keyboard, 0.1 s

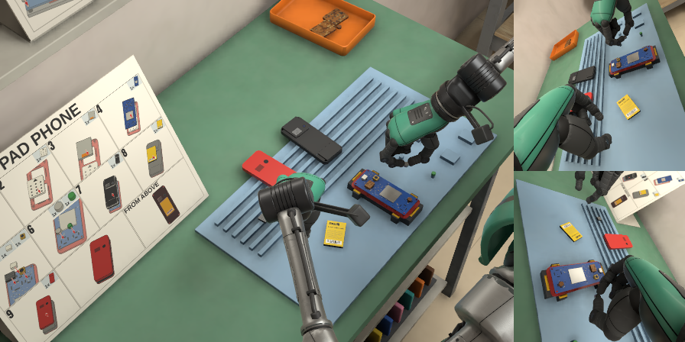R 256 1120 921, 0 100 0, -100 0 -8, 0, tips 18 35 106, 19 55 108, 7 44 66, -10 41 59, -22 41 54. L 77 1091 773, 0 100 0, -26 1 -96, 13, tips 15 -27 124, 15 -67 125, 6 -44 75, -10 -40 66, -21 -39 60. Base. Camera 1180, -1 78 63, 100 1 0

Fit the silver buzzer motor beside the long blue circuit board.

R> a2 f2 s17
